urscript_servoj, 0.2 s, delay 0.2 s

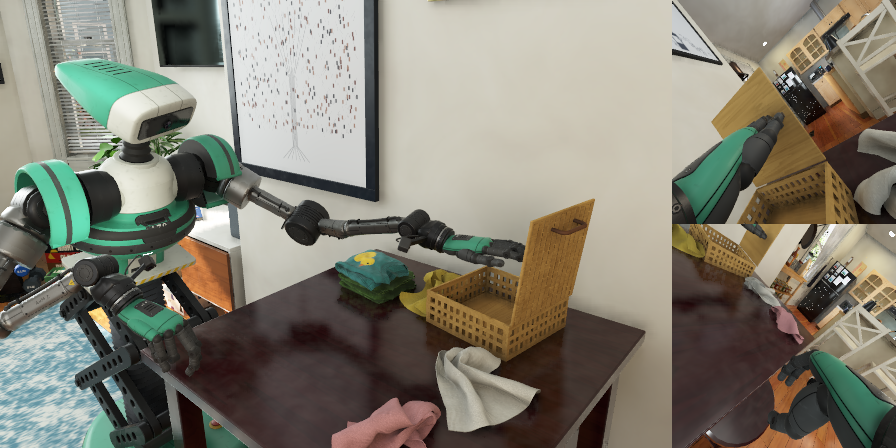R joints 24 48 -10 134 40 -74 20, 502 -190 821, 17 5 -98, 92 35 18, 43, tips 15 18 125, 24 76 125, 6 76 126, -10 41 66, -22 39 60. L joints 70 24 -19 54 20 -31 10, 847 350 875, 59 5 -81, -80 -8 -59, 30, tips 55 -104 74, 27 -144 96, 5 -154 102, -18 -145 97, -40 -122 85. Torso joints 140. Camera 1264 -603 1352, -63 71 -32, 75 66 -3
servoj([0.4109, 0.8318, -0.1761, 2.3387, 0.7049, -1.2894, 0.3474]) # right
rq_move(140) # right
set_thumb([0.015, 0.018, 0.125]) # right
set_index([0.024, 0.076, 0.125]) # right
set_middle([0.006, 0.076, 0.126]) # right
set_ring([-0.010, 0.041, 0.066]) # right
set_little([-0.022, 0.039, 0.060]) # right
servoj([1.2230, 0.4198, -0.3330, 0.9380, 0.3545, -0.5488, 0.1812]) # left
rq_move(175) # left
set_thumb([0.055, -0.104, 0.074]) # left
set_index([0.027, -0.144, 0.096]) # left
set_middle([0.005, -0.154, 0.102]) # left
set_ring([-0.018, -0.145, 0.097]) # left
set_little([-0.040, -0.122, 0.085]) # left
set_torso([0.140])

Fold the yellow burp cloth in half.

servoj([0.4106, 0.8320, -0.1759, 2.3401, 0.7045, -1.2900, 0.3481]) # right
rq_move(139) # right
set_thumb([0.015, 0.017, 0.125]) # right
set_ring([-0.010, 0.040, 0.066]) # right
set_little([-0.021, 0.039, 0.060]) # right
servoj([1.1984, 0.4382, -0.3252, 0.9948, 0.3576, -0.5896, 0.1910]) # left
rq_move(176) # left
set_thumb([0.056, -0.104, 0.074]) # left
set_index([0.027, -0.144, 0.097]) # left
set_middle([0.004, -0.154, 0.101]) # left
set_ring([-0.018, -0.145, 0.098]) # left
